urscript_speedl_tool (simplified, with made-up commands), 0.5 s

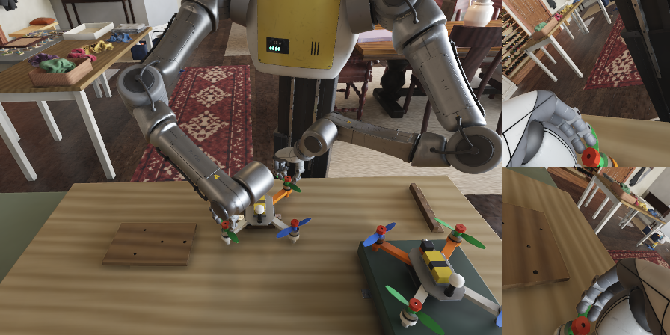R -89 628 593, 0 100 0, -63 0 78, 30, tips 15 28 134, 26 74 135, 6 75 135, -11 43 71. L 105 627 789, 1 100 0, 71 0 -70, 31, tips 15 -27 134, 26 -74 135, 6 -74 135, -11 -43 71. Base. Camera 1532, -2 59 80, 100 3 0

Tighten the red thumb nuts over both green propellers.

right: speedl(in_tool([-0.001, 0.001, 0.000, -0.01, -0.01, -0.12]), a=5)
right: rq_move(181)
right: set_thumb([0.000, 0.000, 0.000])
right: set_index([0.000, 0.000, 0.000])
right: set_middle([0.000, 0.000, 0.000])
right: set_ring([0.000, 0.000, 0.000])
left: speedl(in_tool([0.000, -0.001, 0.000, 0.00, 0.00, 0.00]), a=5)
left: rq_move(180)
left: set_thumb([0.000, 0.000, 0.000])
left: set_index([0.000, 0.000, 0.000])
left: set_middle([0.000, 0.000, 0.000])
left: set_ring([0.000, 0.000, 0.000])
set_base([0.000, 0.000, 0.000])
